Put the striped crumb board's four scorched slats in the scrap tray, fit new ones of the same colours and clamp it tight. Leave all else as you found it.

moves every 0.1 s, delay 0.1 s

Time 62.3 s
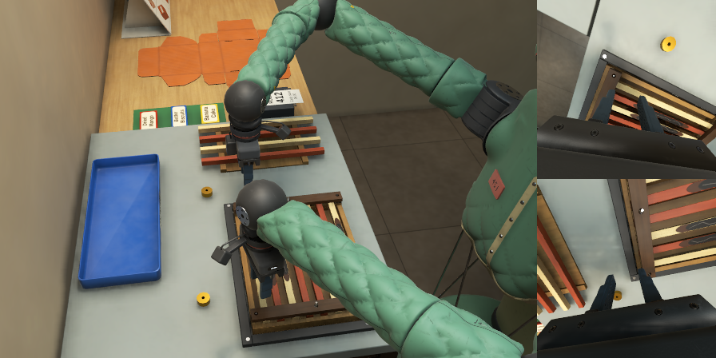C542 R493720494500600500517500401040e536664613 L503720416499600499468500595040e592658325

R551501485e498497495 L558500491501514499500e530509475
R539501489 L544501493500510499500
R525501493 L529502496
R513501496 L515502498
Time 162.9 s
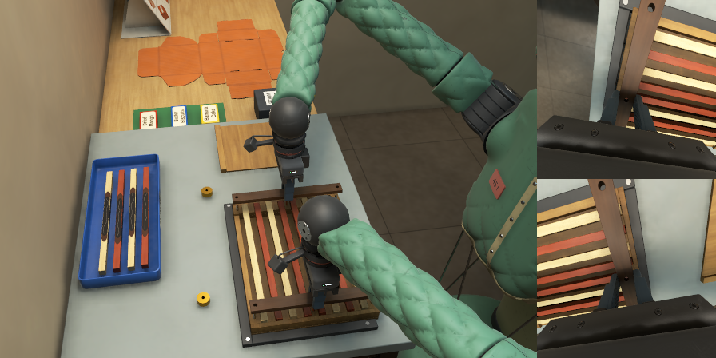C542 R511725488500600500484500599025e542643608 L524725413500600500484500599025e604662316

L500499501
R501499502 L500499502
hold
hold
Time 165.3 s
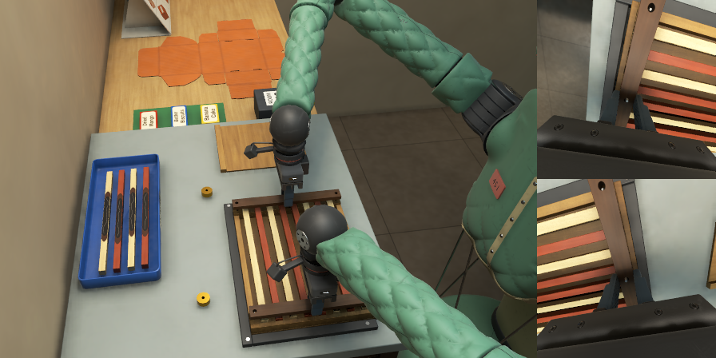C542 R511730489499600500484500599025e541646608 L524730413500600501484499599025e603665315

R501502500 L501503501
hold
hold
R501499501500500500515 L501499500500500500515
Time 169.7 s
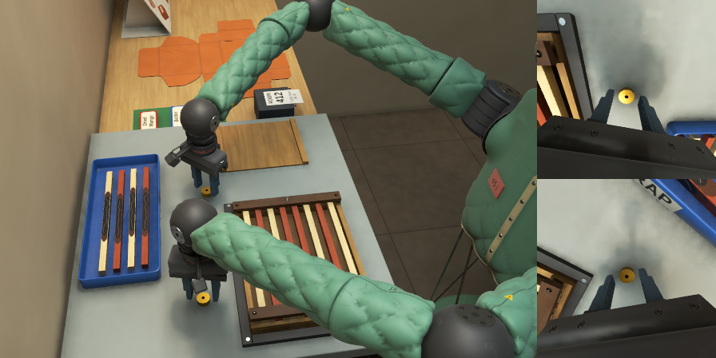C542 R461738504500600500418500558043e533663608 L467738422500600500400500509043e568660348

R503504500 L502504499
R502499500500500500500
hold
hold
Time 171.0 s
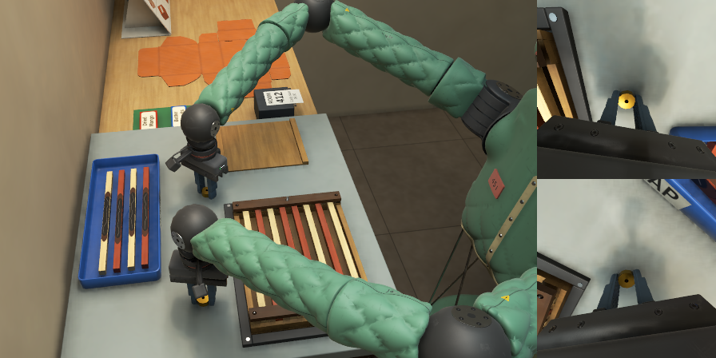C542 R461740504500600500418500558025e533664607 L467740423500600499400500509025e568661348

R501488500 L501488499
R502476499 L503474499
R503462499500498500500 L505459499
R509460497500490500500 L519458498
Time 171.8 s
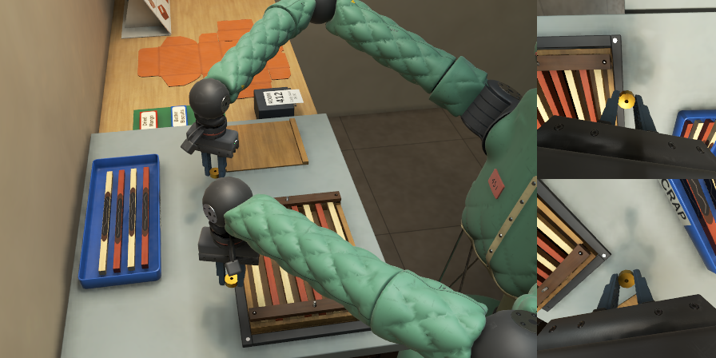C542 R471721501500600500402500518025e536658609 L490721420499600500400499509025e584650336

R528499492500466499500e497507500 L563499493e531501473
R528499492500466499500e497508500 L560500494e529502475
R529498491500465500500e496508500 L557499494e528504477
R529498491500466500500e496507499 L545499495e520505484
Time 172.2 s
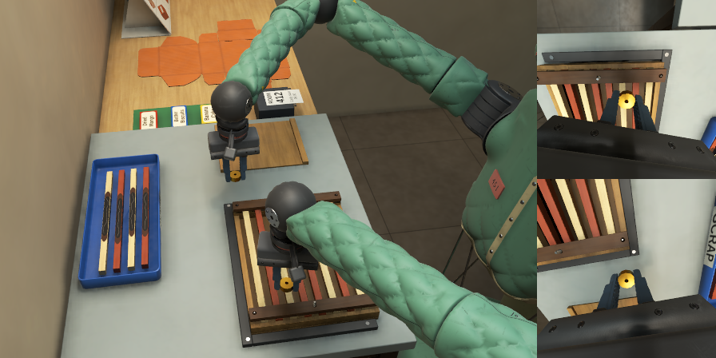C542 R483721497500600500406500467025e537660612 L515721417499600500400499509025e600650324

R530499491500465499500e496507498 L531499497e513504490
R529499492500465499500e496507498 L517500499e504503496
R528499492500465500500e496507498 L507500500
R529499491500465500500e495507497
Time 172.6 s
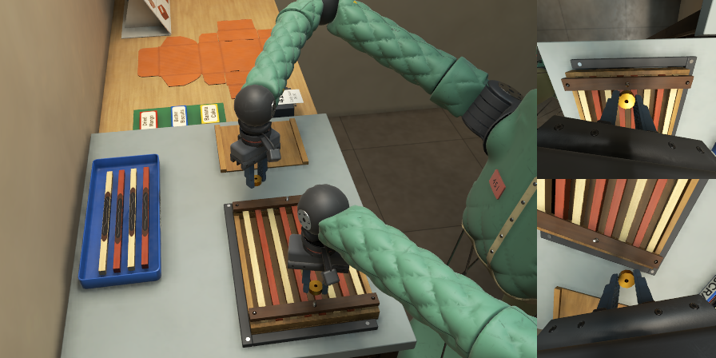C542 R496721493500600500436500423025e536661612 L524721416500600500400500509025e605650320

R530498491500466499500e495506496
R527498492500473499500e496504496
R522498494500485500500
R514498497500494500500
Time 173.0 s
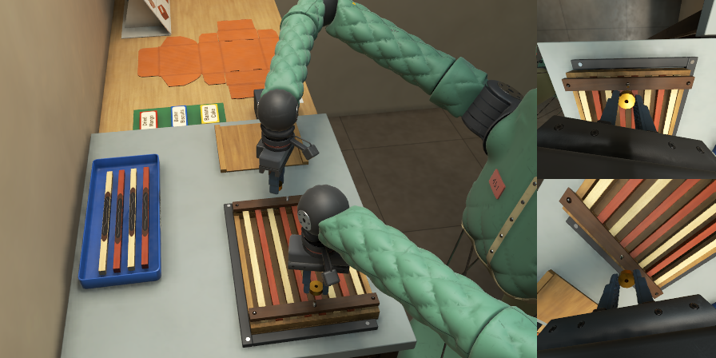C542 R506721490500600500469500405025e536662612 L524721416500600500400500509025e605650320

R506499499
hold
hold
hold
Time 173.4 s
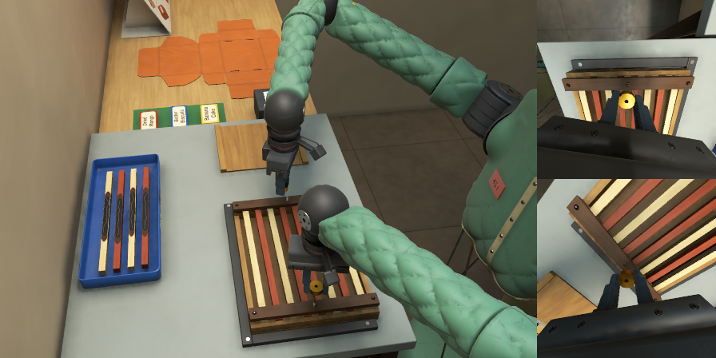C542 R508721489500600500472500404025e536662612 L524721416500600500400500509025e605650320

hold
hold
R501498502 L501498501
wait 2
L501499501
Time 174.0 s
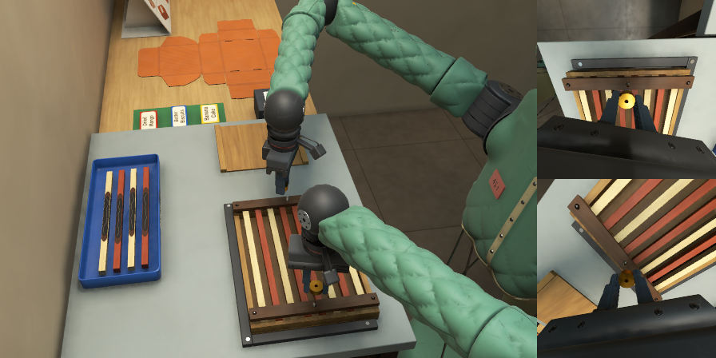C542 R508721489500600500472500404025e536662612 L524721416500600500400500509025e605650320

hold
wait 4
R505502499 L500501497
R508505498 L500504493
R508505498 L501505493
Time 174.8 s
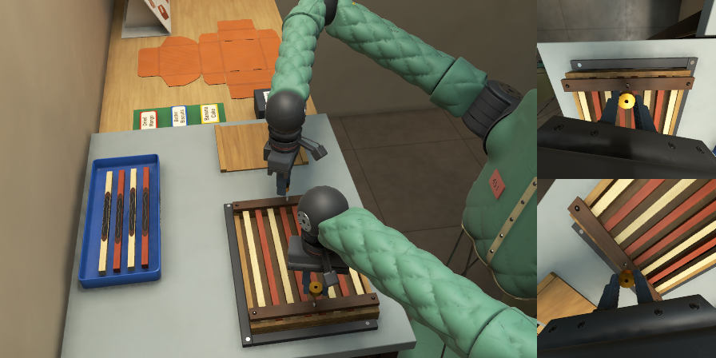C542 R509722489500600500472500404025e536662612 L524722415500600500400500509025e605650320

R507504499499500500500 L501504495
R505504500 L500504498
R502505500 L501504500
R500505500 L501504500
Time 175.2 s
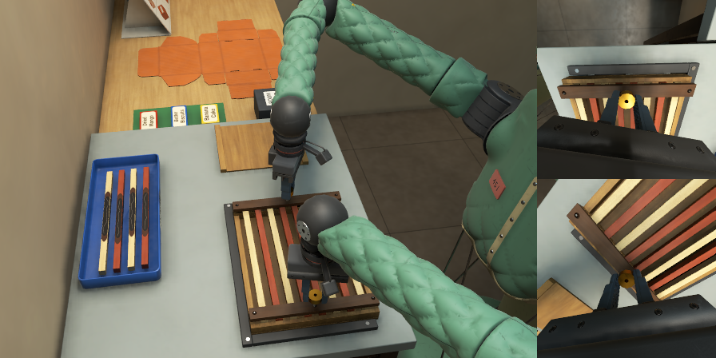C542 R512725488500600500472500404025e536664612 L523725413500600500400500509025e605652319

R501505501 L501505500
R501504501 L501505501
R501504501 L501504501
R501502500
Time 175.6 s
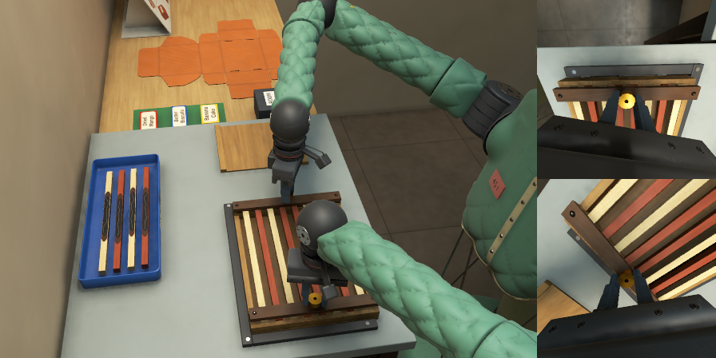C542 R511728488500600500472500404025e535665612 L523728413500600500400500509025e605654318

hold
hold
R501499500500522500500e499496496 L501499500500523500500e495506500
R501499500500544500500 L501499500500546500500
R501499500500550500500e501491496 L501499500500552500500e493514498
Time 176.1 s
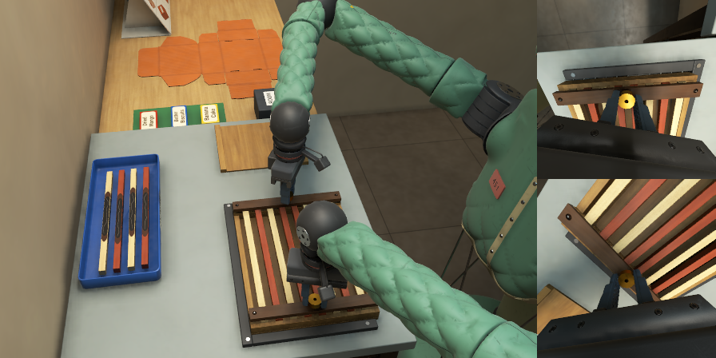C542 R511728488500600500450500413025e536663612 L524728413500600500406500533025e604656318

R501499501500550500500 L501499500500553500500
R501499501500551500500e501490495 L501499500500554500500e493514498
R501499501500552500500 L501499500500554500500
R501499501500551500500e501490495 L501499500500553500500e494512499
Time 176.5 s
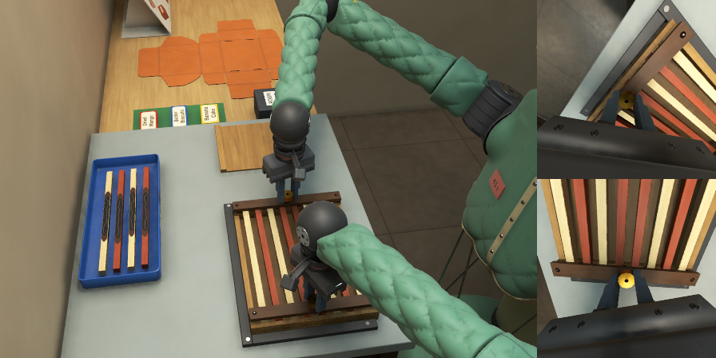C542 R511728488500600500407500464025e537659611 L524728413500600500451500587025e604660317

R501499501500552500500 L501499500500554500500
R501499501500551500500e501489494 L501499500500553500500e495512499
R501499501500552500500 L501499500500554500500
R502499501500551500500e502489493 L501499500500554500500e494511499
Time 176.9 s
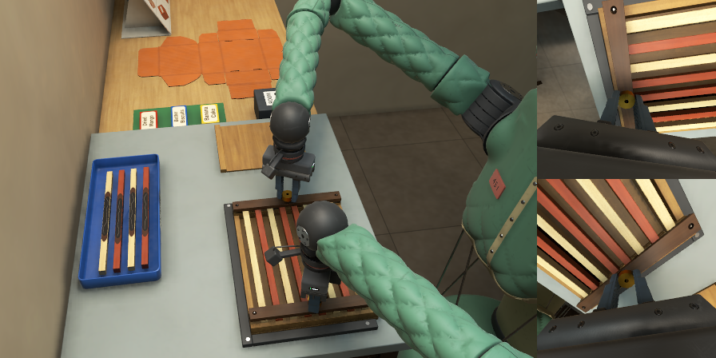C542 R511728488500600500409500540025e539653610 L524728413500600500530500596025e603664315

R502499501500551500500 L501499500500553500500
R502499500500552500500e502487492 L501499500500554500500
R502499500500552500500 L501499500500555500500
R502499500500550500500e502487492 L501499501500553500500e494510501
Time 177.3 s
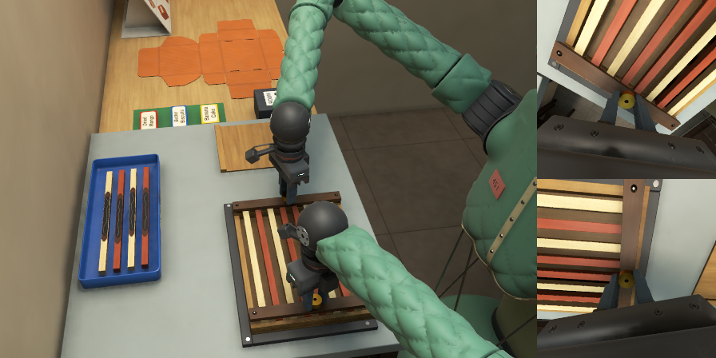C542 R511728488500600500465500594025e541647609 L524728413500600500590500543025e602669314

R501499500500552500500 L501499501500554500500
R501499500499552500500e503485490 L501499501500554500500e494510501
R501499500499552500500 L501499501500554500500
R501499500500551500500e504484489 L501499501500554500500e495510501
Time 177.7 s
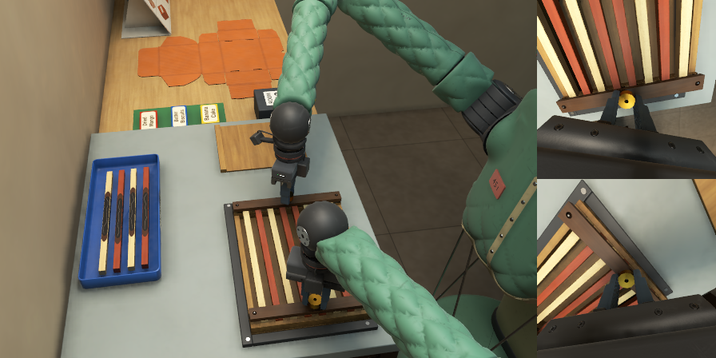C542 R511728488500600500549500587025e545637605 L524728413500600500589500455025e601674314

R501499500500551500500 L501499501500554500500
R501499500499547500500 L501499501500553500500e495510500
R501499500499530500500 L501499501500554500500
L501499501500554500500e495509501
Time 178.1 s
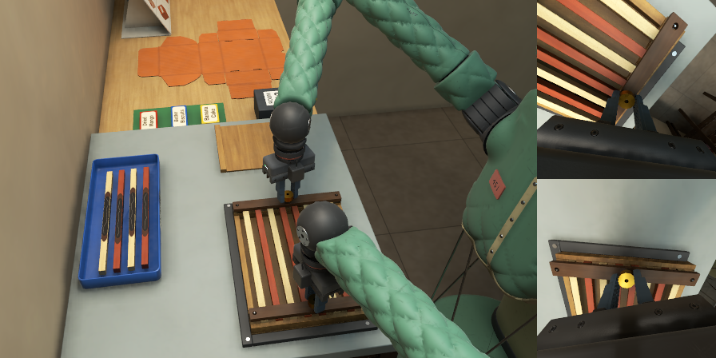C542 R511728489500600500594500533025e548630602 L523728413500600500527500404025e600677313

L501499501500554500500
L501499501500553500500e495509501
R501499500500500500500 L501499501500535500500
L501499500500514500500
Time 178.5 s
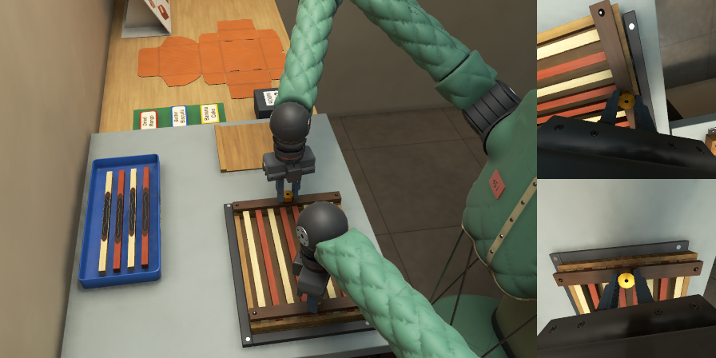C542 R511728488500600500596500529025e548630602 L523728413500600500458500409025e600679313

hold
L501499500500500500500
R501499500499500500510 L501499501500500500510
hold
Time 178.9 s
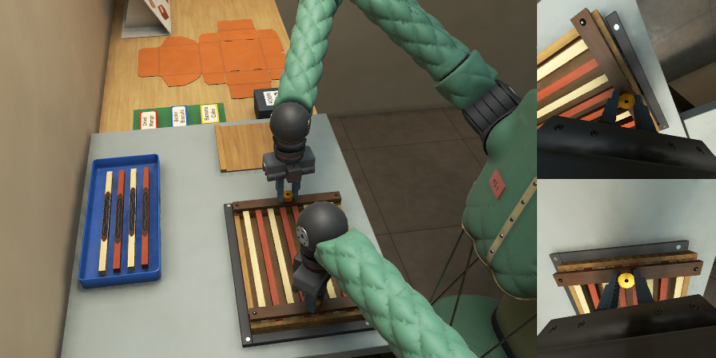C542 R511728488500600500596500529025e548630602 L524728413500600500447500415025e600680313

hold
hold
R501499501500498500500 L501498500500499500500
R501499501500482500500 L501498501500482500500
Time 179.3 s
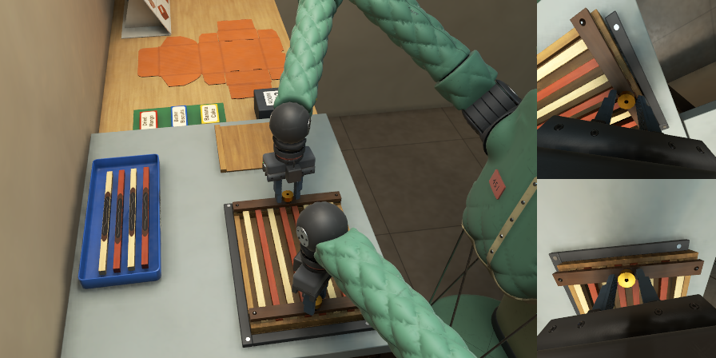C542 R511728488500600500596500529035e548630602 L524728413500600500447500415035e599680313

R501499501500461500500e489517503 L501498501500461500500e498496502
R500499501500449500500 L500499501500449500500
R501499501500445500500 L501498501500445500500e498493503
R501499501499445500500 L501499501500445500500
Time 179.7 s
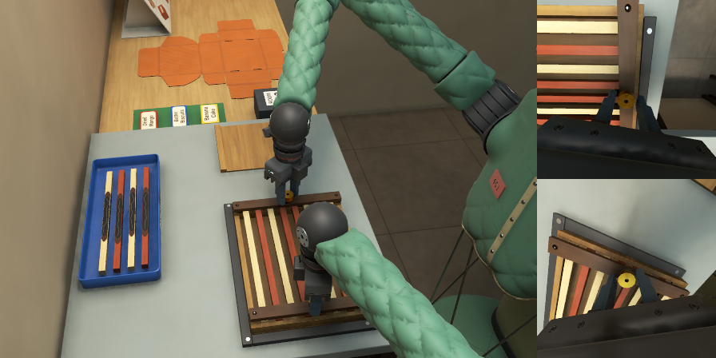C542 R511728488500600500562500578035e545636605 L523728413500600500504500400035e600678313

R501498501499445501500e490521504 L501498501500444500500e498494503
R501499501500445501500 L501498501500444500500
R501498500500445500500e490520501 L501498500500445500500e498493503
R501499501500444500500 L501499500500445500500
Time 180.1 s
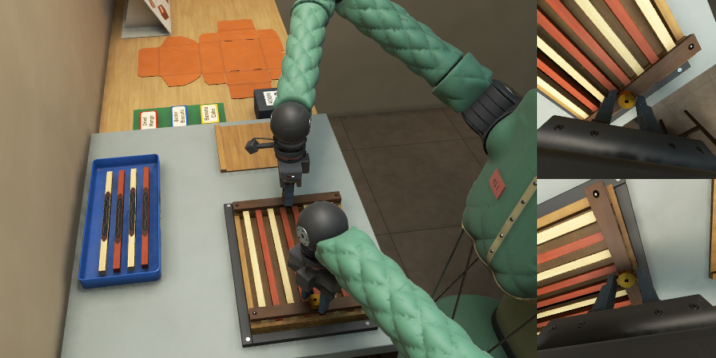C542 R511728488500600500483500599035e542644608 L524728413500600500577500437035e601674313

R501499501500444500500e491519502 L500498501500444500500e497493504
R501499501500446500500 L501499501500446500500
R501499500500444500500e491518500 L501498501500444500500e498492504
R501499500500444500500 L501498500500444500500
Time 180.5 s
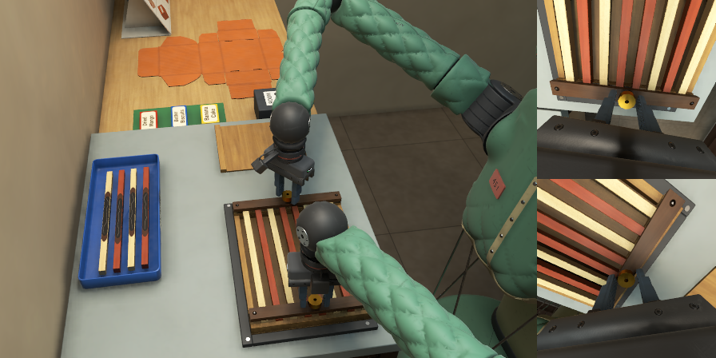C542 R511728488500600500410500543035e539653610 L523728413500600500596500527035e602669314

R501498500499445500500e493516500 L501498500500445500500e498492504
R500499501500445500500 L501499501500445500500
R501499501500444501500e493516500 L501498501500444500500
R501499501500445500500 L501499500500445500500
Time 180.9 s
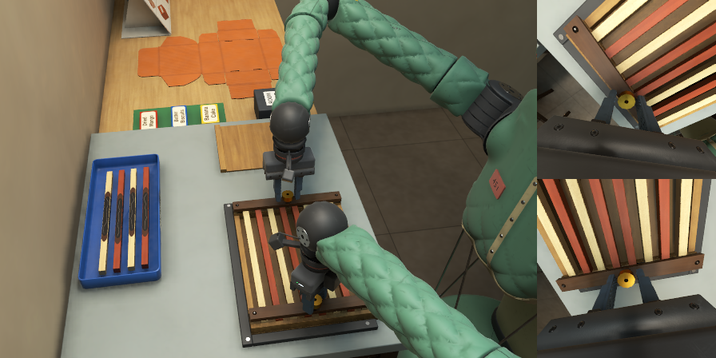C542 R511728488500600500408500461035e537660612 L523728413500600500544500590035e603665315

R501498501500445500500e494515499 L501498500500445500500e498491505
R501499500500445500500 L501499501500445500500
R501498500500445500500e494514498 L501498501500445500500e497490506
R501499500500445500500 L501499501500445500500
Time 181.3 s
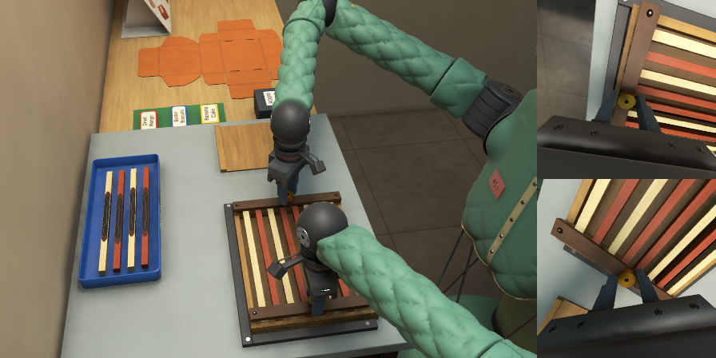C542 R511728488500600500468500405035e535665612 L524728413500600501462500593035e604661316

R501499501500444500500e494514498 L501498501500444500500e497489506
R501500501500445500500 L501499500500445500500
R501499500500445500500e495512499 L500497501500445500500
R501499501500446500500 L501499501500446499500
